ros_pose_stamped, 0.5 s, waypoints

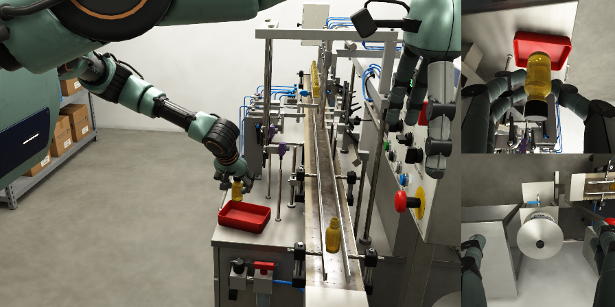R 633 10 593, 0 0 -100, 0 100 0, 126, tips 0 -75 146, 12 74 147, -12 74 147. L 350 618 190, 9 54 -84, -99 16 0, 25, tips 0 22 145, 12 -21 147, -12 -19 146. Camera 498 -450 759, -14 91 -40, 99 15 0
right_pose: {position: {x: 0.6331, y: 0.0105, z: 0.5933}, orientation: {x: 0.000, y: -1.000, z: 0.001, w: 0.001}}
right_gripper: {position: 0.1261}
right_thumb: {thumb_x: 0.0000, thumb_y: -0.0749, thumb_z: 0.1456}
right_index: {index_x: 0.0115, index_y: 0.0736, index_z: 0.1467}
right_middle: {middle_x: -0.0115, middle_y: 0.0736, middle_z: 0.1467}
left_pose: {position: {x: 0.3498, y: 0.6182, z: 0.1903}, orientation: {x: -0.620, y: 0.732, z: 0.183, w: 0.216}}
left_gripper: {position: 0.0253}
left_thumb: {thumb_x: 0.0000, thumb_y: 0.0223, thumb_z: 0.1453}
left_index: {index_x: 0.0115, index_y: -0.0210, index_z: 0.1469}
left_middle: {middle_x: -0.0115, middle_y: -0.0193, middle_z: 0.1463}

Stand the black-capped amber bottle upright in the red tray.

right_pose: {position: {x: 0.6338, y: 0.0100, z: 0.5931}, orientation: {x: 0.000, y: -1.000, z: 0.001, w: 0.001}}
left_pose: {position: {x: 0.3594, y: 0.6749, z: 0.1241}, orientation: {x: -0.674, y: 0.682, z: 0.201, w: 0.201}}
left_gripper: {position: 0.0105}
left_thumb: {thumb_x: 0.0000, thumb_y: 0.0085, thumb_z: 0.1404}
left_index: {index_x: 0.0115, index_y: -0.0092, index_z: 0.1430}
left_middle: {middle_x: -0.0115, middle_y: -0.0106, middle_z: 0.1432}
